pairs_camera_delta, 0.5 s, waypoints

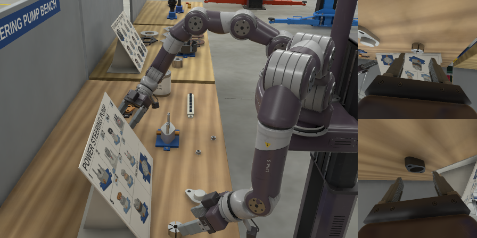R -209 8 1409, -52 82 -23, 76 32 -57, 77. L 30 260 940, -68 39 62, -48 40 -78, 63. Base. Camera 729, 2 -89 -46

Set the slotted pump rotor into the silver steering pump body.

R: position x=+0 y=+0 z=+0 | L: position x=-39 y=+25 z=+38 | base forward=+0 left=+0 turn_left=+0.0
